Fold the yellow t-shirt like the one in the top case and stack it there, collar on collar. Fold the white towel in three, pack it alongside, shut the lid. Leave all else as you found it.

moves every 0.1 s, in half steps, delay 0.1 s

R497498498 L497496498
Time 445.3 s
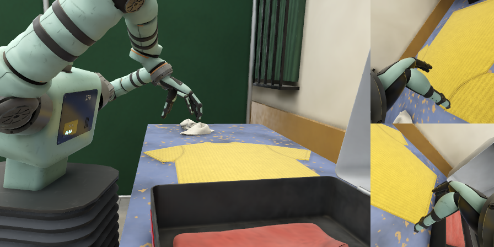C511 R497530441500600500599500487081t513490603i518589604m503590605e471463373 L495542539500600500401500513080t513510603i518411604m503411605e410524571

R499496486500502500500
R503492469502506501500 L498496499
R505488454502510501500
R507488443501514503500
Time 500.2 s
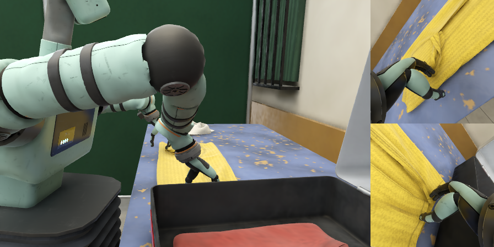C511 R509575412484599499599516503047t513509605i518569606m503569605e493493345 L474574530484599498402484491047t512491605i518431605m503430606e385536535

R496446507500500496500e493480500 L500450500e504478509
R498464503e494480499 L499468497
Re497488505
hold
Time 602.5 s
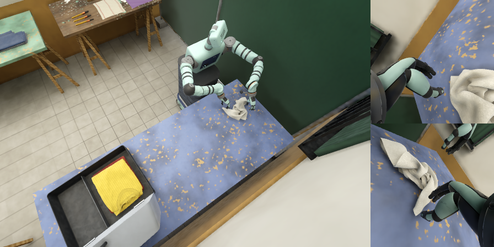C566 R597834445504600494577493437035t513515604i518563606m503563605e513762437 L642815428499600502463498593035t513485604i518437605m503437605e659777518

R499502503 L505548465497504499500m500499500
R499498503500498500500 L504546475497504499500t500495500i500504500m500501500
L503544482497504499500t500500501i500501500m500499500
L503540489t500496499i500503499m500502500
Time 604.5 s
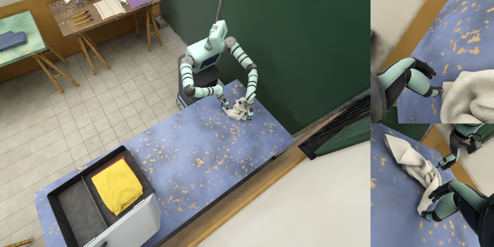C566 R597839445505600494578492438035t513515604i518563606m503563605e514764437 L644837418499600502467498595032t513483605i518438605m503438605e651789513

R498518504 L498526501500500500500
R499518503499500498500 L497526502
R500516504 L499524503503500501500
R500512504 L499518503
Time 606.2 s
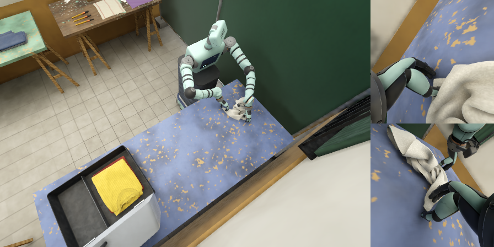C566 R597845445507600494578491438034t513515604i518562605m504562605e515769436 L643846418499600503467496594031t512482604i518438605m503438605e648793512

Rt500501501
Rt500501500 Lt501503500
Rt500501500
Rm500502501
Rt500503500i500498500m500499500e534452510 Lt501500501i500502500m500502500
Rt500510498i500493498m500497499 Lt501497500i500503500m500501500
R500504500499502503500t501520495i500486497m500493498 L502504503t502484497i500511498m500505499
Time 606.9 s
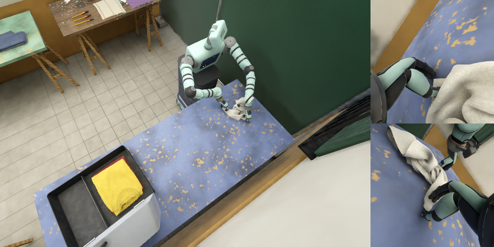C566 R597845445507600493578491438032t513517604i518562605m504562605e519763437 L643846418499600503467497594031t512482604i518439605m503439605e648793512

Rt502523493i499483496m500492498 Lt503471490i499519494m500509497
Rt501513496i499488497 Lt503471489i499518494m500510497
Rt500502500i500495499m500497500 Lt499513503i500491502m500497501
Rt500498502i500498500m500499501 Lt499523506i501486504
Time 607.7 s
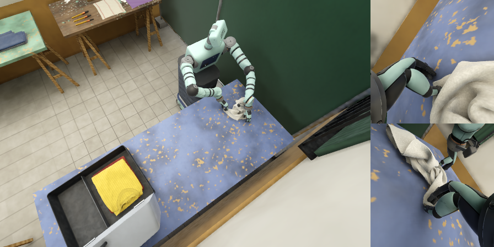C566 R597845445506600493578491438012t513529603i517552604m504554604e520763437 L643846418499600503467497594032t512484605i518439606m503441605e648793512

Rt500492502i500505501m500503501 Lt500504501i501499501
Rt500494501i500506501m500504501 Lt500501500i500500501
Ri500506501 Lt500499500i500501500
Rt500501500i500503501m500502501 Lt500496500i500505499m500502500
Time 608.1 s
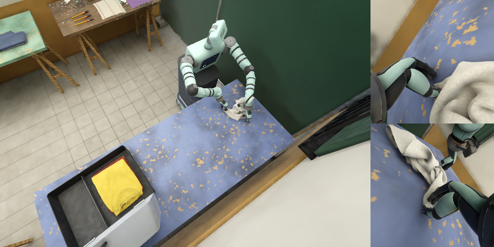C566 R597845446506600493578491438021t513522604i517554605m503556605e520763437 L643845418499600503467497594033t512487605i518439607m503442605e648793512

Rt500503500 Lt500493499i500506499
Rt501512497i500496499m500498499 Lt500492499
Rt502519494i500491497m500495498 Lt501494499
Rt502518494i500489497m500494499 Lt501488498i499507498m500503499
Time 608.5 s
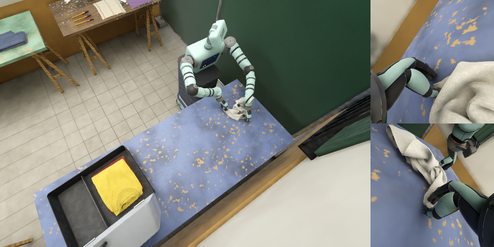C566 R597845445506600493578491438014t513528603i517554604m503556604e520763437 L643846418499600504467496594027t512484605i518444606m503444605e648793512

Rt501510497i500492498 Lt503475493i499515495m500507497
Rt500505499i500494499m500498500 Lt504464485i499522490m500511495
Rt500502499i500496499 Lt504470486i499518492m500510496
Rt499500500i500497500 Lt500511504i501488504m500493503
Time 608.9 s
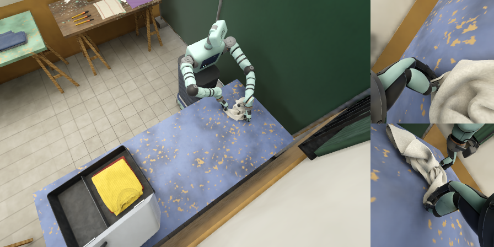C566 R597845445506600493578491438006t514533602i518552604m503552604e520763437 L643846418499600504467496594001t513467601i516455602m503453602e648793512

Rt499499501i500498500m500500501 Lt500513505i502486504m500489505
Rt499498501i500499500m500501501 Lt500515504i501486503m500489504
Rt500503499i500497499m500499500 Lt500507502i500497501m500500501
Rt500505499i500496499m500498500
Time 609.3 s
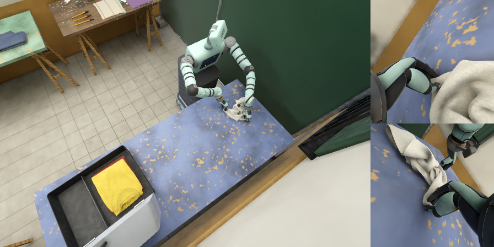C566 R597845445506600493578491438009t514531603i518552605m503552604e520763437 L643845418499600503467497594019t513474604i518442606m503443606e648793512

Rt501514495i499490497m500495499 Lt500498500i499507499m500507499
Rt503524488i499482493m500491497 Lt501490498i499508498m500503499
Rt504530482i499478489m501489495 Lt503476491i499516494m500507497
Rt504527485i499479491m501491496 Lt505465482i499521490m501510495
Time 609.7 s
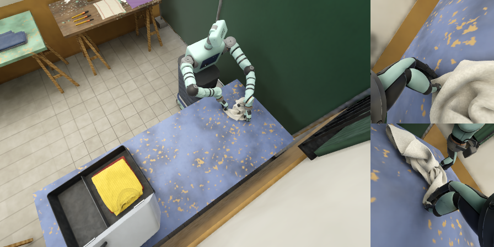C566 R597845445506600493578491438003t514534602i518550604m503549604e520763437 L643846418499600503467496594008t513470604i517450605m503449605e648793512

Rt504529482i499478489m501490495 Lt505470482i499519490m501510495
Rt504530482i499477489m500490495
Rt504530481i498476488 Lt504473483i498519490m500507497
Rm500490495 Li498520490
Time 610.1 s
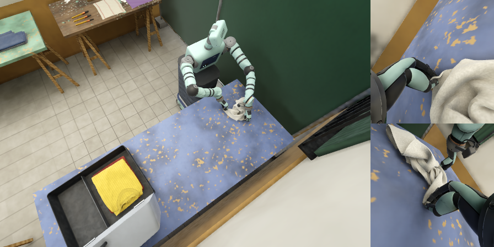C566 R597845445506600493578491438002t514535602i518550605m504549604e520763437 L643846418499600503467497594000t514462601i518452604m504454603e648793512

Rt504530481m500489495 Lt504473483m500507497
Rt504531481 Lt504472482i498521489m500508496
hold
Ri498475488
Li498522489
hold
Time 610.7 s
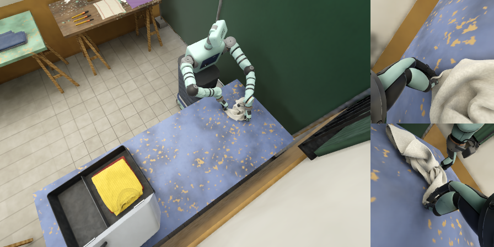C566 R597845445506600493578491438001t514535603i518550605m502546603e520763437 L643846418499600503467497594000t513462601i518453604m504455603e648793512

Rt504532480
Ri499475487m502491496
hold
R497496499 L499494503
R497482499500502500500 L500480504497500499500
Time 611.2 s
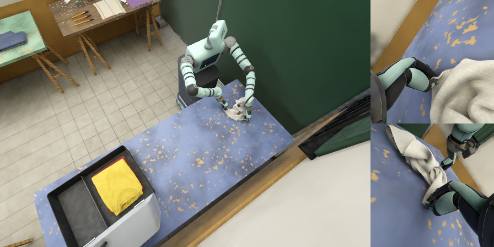C566 R597845445506600493578491438001t514535603i518550605m505546604e519762437 L643846418499600503467497594000t513462601i518453604m504455603e648793512

R495466499m499490495 L499466505t505471482
R492452495500504500500i499474487 L495454508497498499500
R489444490500506500500t504532480 L494448510495498499500m500508496
R487440487500506500500 L494446513495498499500t505471481i498523488
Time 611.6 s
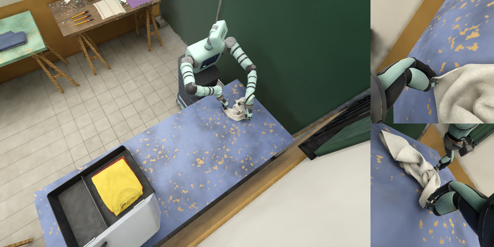C566 R596836443506600493576491435000t514535603i517550605m502545603e515756438 L643837419500600500467500594000t513461602i518452604m504455603e652789514

R486438480i499474486 L494442513496498498500m500509496
R484436477500504500500i499473486 L492440514496498498500
R482434473500506500500t504533479 L489436516495498499500
R479432468501508502500 L488434519495498499500i498524487
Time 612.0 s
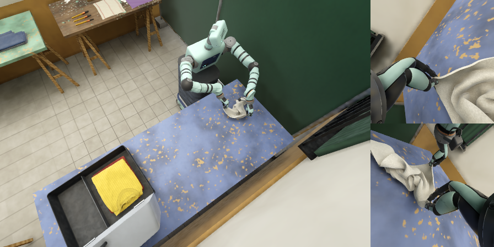C566 R592822438506600493573491433000t514535603i518550605m502545603e507747441 L641824421502600496465504594000t513461602i518452605m502457603e656784516

R477432465501508502500 L487432522495498499500t505470480
R475432461500506500500 L486432524495496499500e514464508
R474434460500506500500m503491495 L486434524495496499500
R473438458500508500500 L484436524496498498500
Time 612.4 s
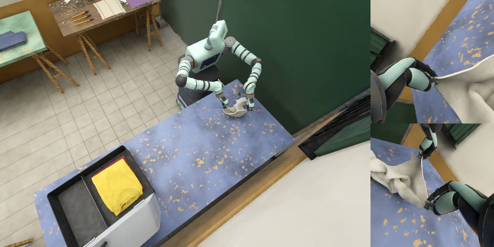C566 R587807429506600494570491429000t514536603i518550606m503545603e497742445 L638810426504600491463509592000t513461602i518453605m502457603e660776519

R473440458500508500500 L482436525496498498500
R474444460498506501500t504533479m499490495 L483438526495498499500
R477448460498506501500e484486512 L483444526496498500500
R477452460500506500500 L485448525497498499500
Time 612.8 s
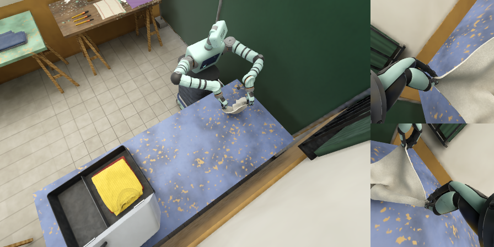C566 R581795419506600493566491425000t515536603i518550606m504545604e490739448 L635797431505599487461514591000t513461602i518453605m502457602e662769521

R478454462500506500500 L486452524496498498500
R478458467 L487454522496498498500
R481464472500504500500 L486460520497498499500
R485470474500504500500 L488466519497498499500
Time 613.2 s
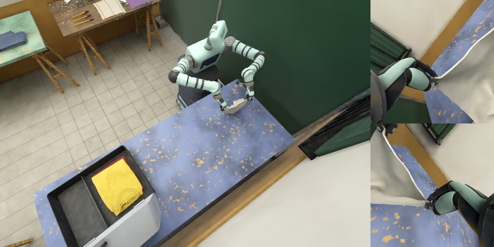C566 R577787411506600494563491423000t514536603i518550606m503545604e487738450 L631787435507599485460517590000t513461602i518453605m502457602e662763523

R490478483 L493476516
R494488494498502501500 L498486508
hold
hold
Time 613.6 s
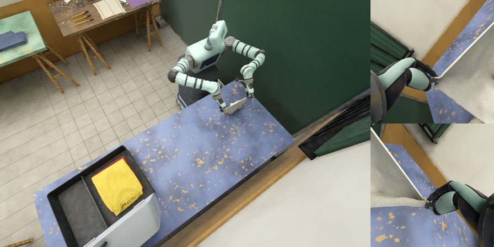C566 R575784408505600493562491422000t514536603i518550606m503545604e486738450 L630784437507598484460517590000t513461602i518453605m502457602e662761523

hold
hold
hold
hold
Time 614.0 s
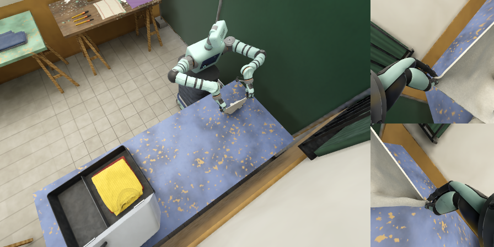C566 R575784408505600493562491422000t514536603i518550606m503545604e486737450 L630784437507599484460517590000t513461602i518453605m502457602e662761523

hold
hold
hold
hold
hold
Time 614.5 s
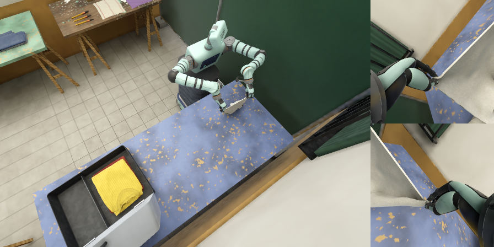C566 R575784408505600493562491422000t514536603i518550606m503545604e486737450 L630784437507599484460517590000t513461602i518453605m502457602e662761523

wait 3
R500482504499502498500 L499482505497500499500
R499464505496502498500 L497464507
R498454508495502499500 L494454510496500498500
R497450511493504497500 L494450513493500497500
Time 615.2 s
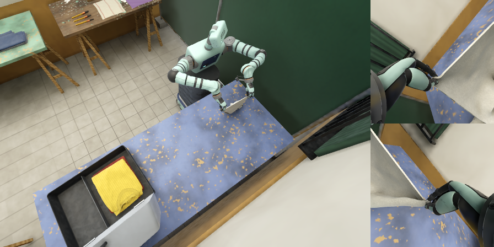C566 R575780409506599491561489422000t514536603i518550606m503545604e485736451 L630780437508598483460519590000t513461602i518453605m502457602e662758524

R495446512492504495500 L492444514495500499500
R496440514492504495500 L491440517495500499500
R495436515492504495500 L489434521493500497500
R492434518492504495500 L488432523493500497500
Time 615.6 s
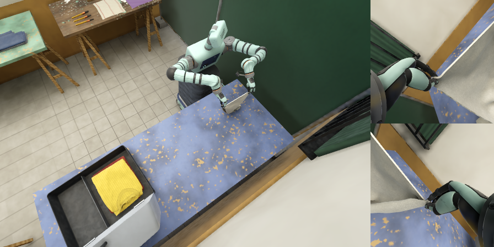C566 R574768411510599486558483421000t514536603i518550606m503545604e483733454 L628767440509597479460523589000t513461602i518453605m502457602e660751526

R492430521492504495500e497476518 L488430526493500497500
R492426521491506496500 L484428528493500497500
R490426522491506496500 L485428530493500497500
R489426525491506493500 L485428530492500498500
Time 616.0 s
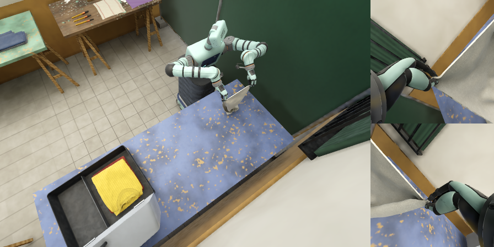C566 R573752414513597479555476420000t514536603i518550606m503545604e482728458 L625752445512596474461529587000t513461602i518452605m502457602e658743528

R489428525491506493500 L483428531492500498500
R489428525490504494500e501490509 L483428531493500497500
R489430525491504496500i498472485e502494503 L484432533493500497500
R488436523492506495500e505496501 L484436533493500497500
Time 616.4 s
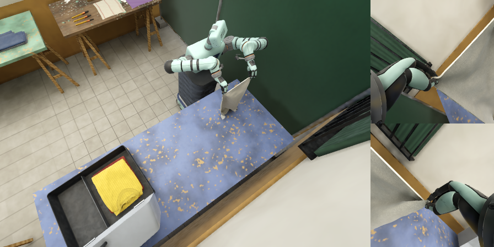C566 R570737419516595472551468420000t514536603i518550606m503545604e481726461 L621737451514594468462534586000t513461602i518452605m502457602e655734532

R488438523492506495500e505492504 L485438530493500497500
R490442522492504495500e508492505 L487442529493500497500
R492446521493504497500e507492503 L489446528493500497500
R492452521493504497500e507492503 L488454526495500499500
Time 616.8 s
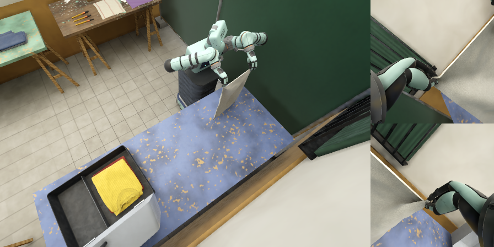C566 R568724423519592467546462420000t514536603i518550606m503545604e481724462 L618724456516592464463539584000t513461602i518452605m502457602e652728535

R492458518493504497500 L490458522495500499500
R493466516496502498500 L492466518496500498500
R496480509497502499500 L495478512
hold
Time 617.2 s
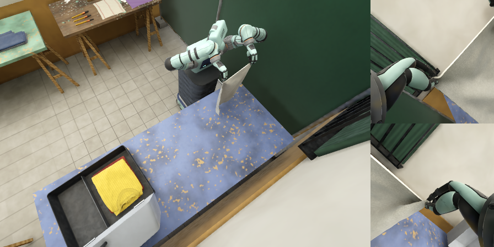C566 R566716427520591463544458420000t514536603i518550606m503545604e482722464 L616716460517591461463542583000t513461602i518452605m502457602e650724537

Rm501489494 L499498503
hold
hold
hold
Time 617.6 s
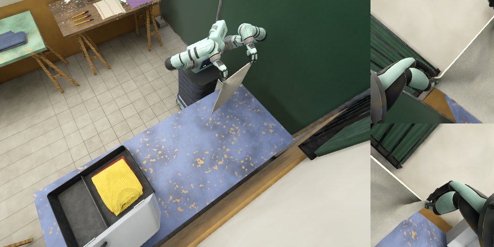C566 R566716426520591463543458420000t514536603i518550606m505545604e482722464 L616716460517591461463542583000t513461602i518452605m502457602e650724537

hold
hold
hold
B500498500
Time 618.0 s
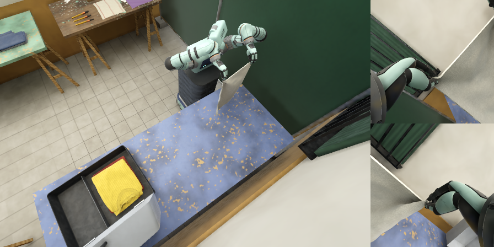C566 R566716426520591463543458420000t514536603i518550606m505545604e482722464 L616716460517591461463542583000t513461602i518452605m502457602e650724537

B500492500
R497496502 B500483501
B500473501
B501465501
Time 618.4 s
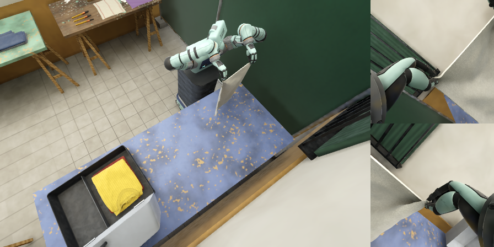C566 R563716425519591463544458421000t514536603i518550606m505545604e476722460 L613716459517591461463542583000t513461602i518452605m502457602e644724533

B501457502
B501450502
B501445502
B500440502
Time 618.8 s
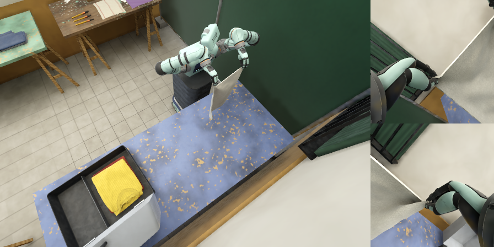C566 R546716412520591463544458421000t514536603i518550606m505545604e459722447 L596716447517591461463542583000t513461602i518452605m502457602e626724522

B500436502
B501433502
B501432502
B501432502
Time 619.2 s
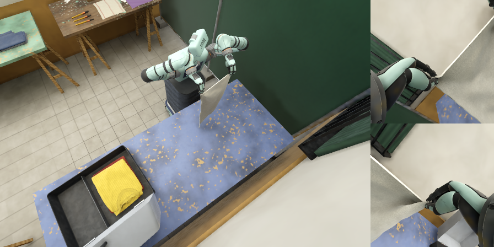C566 R523716397520591463545458421000t514536603i518550606m505545604e435722431 L572716432518591461462542582000t513461602i518452605m502457602e602724506

B501433502
B501436503
B501439503
B501444502
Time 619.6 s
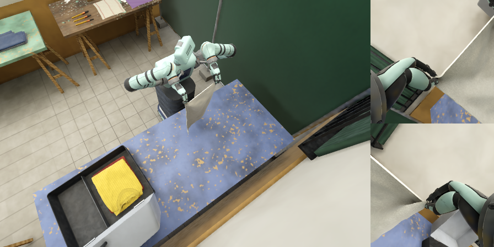C566 R499716380521591463545458421000t514536603i518550606m505545604e412722414 L549716415518591462462542582000t513461602i518452605m502457602e579724491

B501451501
B500458501
B500465501
B501473501
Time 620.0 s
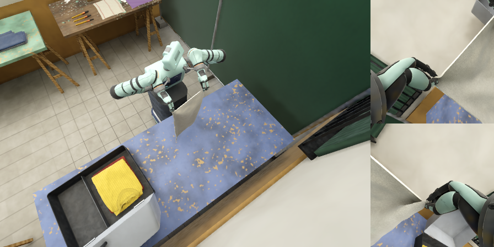C566 R483716368521591464545458421000t514536603i518550606m505545604e397722403 L532716403518591462461542582000t513461602i518452605m502457602e563724481

B501483501
B500492501
hold
R505494509
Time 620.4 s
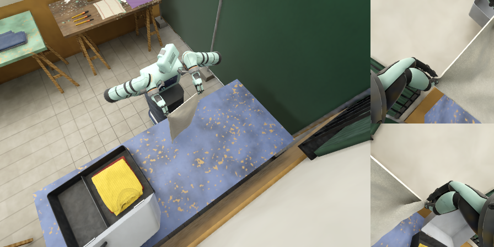C566 R478716364521591464546458422000t515536603i518550606m505545604e393722400 L527716400518591462461542582000t513461602i518452605m502457602e560724478

hold
hold
hold
hold
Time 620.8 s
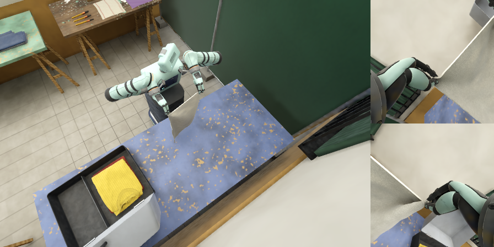C566 R478716365521591463546458422000t515536603i518550606m505545604e393722400 L527716400518591462461542582000t513461602i518452605m502457602e559724478

hold
hold
hold
hold
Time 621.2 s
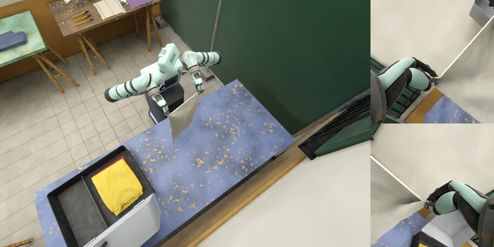C566 R478716365521591463546458422000t515536603i518550606m505545604e393722400 L527716400518591462461542582000t513461602i518452605m502457602e559724478

hold
hold
hold
hold
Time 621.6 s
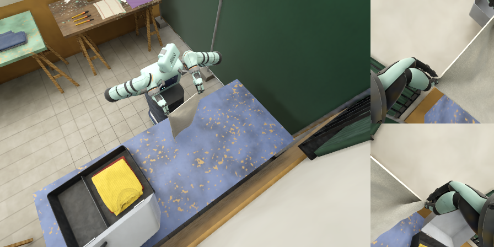C566 R478716365521591463546458422000t515536603i518550606m505545604e393722400 L527716400518591462461542582000t513461602i518452605m502457602e559724478

hold
hold
hold
hold
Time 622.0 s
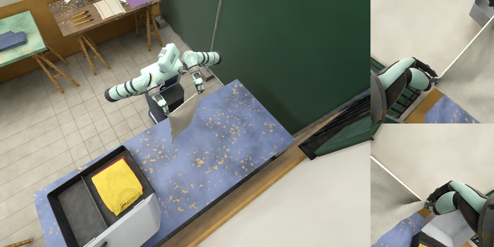C566 R478716365521591463546458422000t515536603i518550606m505545604e393722400 L527716400518591462461542582000t513461602i518452605m502457602e559724478

hold
hold
hold
hold
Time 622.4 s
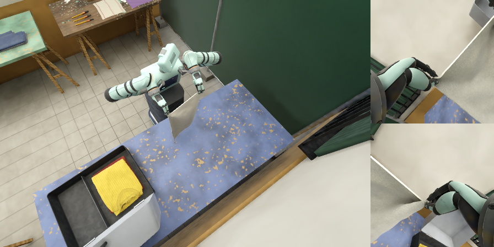C566 R478716365521591463546458422000t515536603i518550606m505545604e393722400 L527716400518591462461542582000t513461602i518452605m502457602e559724478

hold
hold
hold
hold
